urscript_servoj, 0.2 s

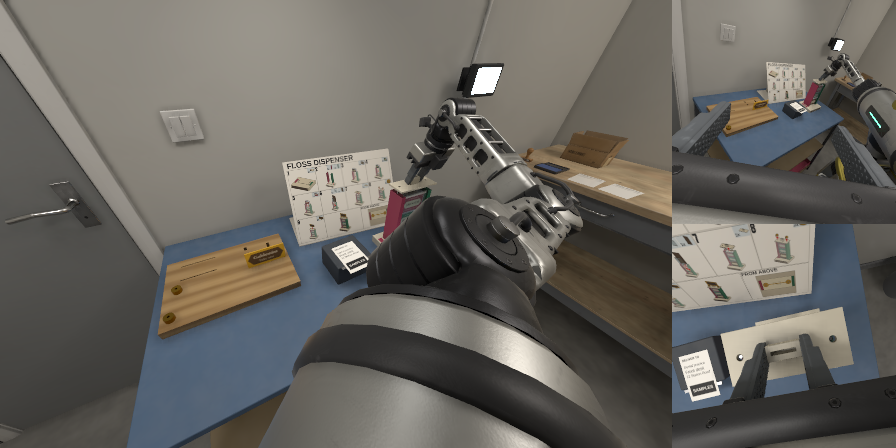R joints 117 126 -85 79 -107 91 -12, 115 -750 261, 29 -24 -93, -64 -77 0, 33. L joints 41 55 6 102 -44 89 -32, 375 247 496, 7 -98 -16, -99 -8 7, 110. Torso joints 471. Base. Head -66 37. Camera 76 -79 558, 33 -73 -60, -91 -41 0
servoj([2.0416, 2.2066, -1.4870, 1.3754, -1.8746, 1.5800, -0.2132]) # right
rq_move(178) # right
servoj([0.7141, 0.9517, 0.1079, 1.7779, -0.7734, 1.5539, -0.5594]) # left
rq_move(0) # left
set_torso([0.471])
set_base([0.000, 0.000, 0.0000])
set_head([-1.1499, 0.6427])

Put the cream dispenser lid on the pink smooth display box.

servoj([2.0452, 2.2133, -1.5039, 1.3777, -1.8736, 1.5647, -0.2133]) # right
rq_move(192) # right
set_base([0.000, 0.000, 0.0001])
set_head([-1.1474, 0.6422])
